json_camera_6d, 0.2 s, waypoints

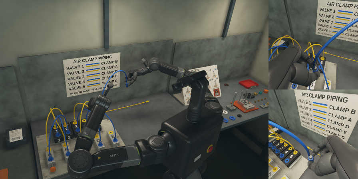R -43 -38 1548, -47 88 1, -72 -39 58, 2, tips 14 37 124, 16 61 125, 6 46 62, -10 43 56, -22 42 50. L -184 98 1308, 27 41 87, 87 29 -40, 2, tips 16 -35 124, 16 -59 126, 7 -45 62, -10 -43 55, -22 -42 50. Base. Camera 1110, 5 -85 -52
{"right": {"position": [-0.043, -0.038, 1.548], "rotation": [-0.518, -0.261, -0.815, -0.716, -0.389, 0.580], "gripper": 0.002, "thumb": [0.014, 0.037, 0.124], "index": [0.016, 0.061, 0.125], "middle": [0.006, 0.046, 0.062], "ring": [-0.010, 0.043, 0.056], "little": [-0.022, 0.042, 0.050]}, "left": {"position": [-0.184, 0.098, 1.308], "rotation": [0.420, -0.865, 0.275, 0.868, 0.294, -0.401], "gripper": 0.002, "thumb": [0.016, -0.035, 0.124], "index": [0.016, -0.059, 0.126], "middle": [0.007, -0.045, 0.062], "ring": [-0.010, -0.043, 0.055], "little": [-0.022, -0.042, 0.050]}, "base": [0.000, 0.000, 0.000]}

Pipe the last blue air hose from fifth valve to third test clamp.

{"right": {"position": [-0.042, -0.038, 1.546], "rotation": [-0.516, -0.262, -0.815, -0.715, -0.392, 0.579], "gripper": 0.000, "thumb": [0.015, 0.049, 0.119], "index": [0.018, 0.048, 0.121], "middle": [0.006, 0.046, 0.063], "ring": [-0.011, 0.043, 0.056], "little": [-0.022, 0.042, 0.050]}, "left": {"position": [-0.183, 0.098, 1.306], "rotation": [0.422, -0.865, 0.273, 0.867, 0.297, -0.401], "gripper": 0.000, "thumb": [0.017, -0.052, 0.118], "index": [0.018, -0.043, 0.120], "middle": [0.007, -0.045, 0.063], "ring": [-0.011, -0.043, 0.056], "little": [-0.021, -0.041, 0.051]}, "base": [0.018, 0.039, 0.097]}
